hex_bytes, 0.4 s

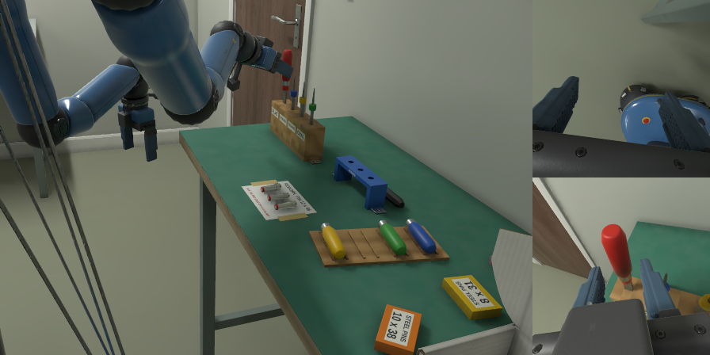R 53 346 1363, 58 46 67, 75 1 -66, 44. L -309 572 1320, 3 100 3, 73 0 -68, 94. Base. Camera 1347, 2 43 90, 100 -5 0

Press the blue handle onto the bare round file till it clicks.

766A304BB81E6A5BB8894800800800800800800000800800800
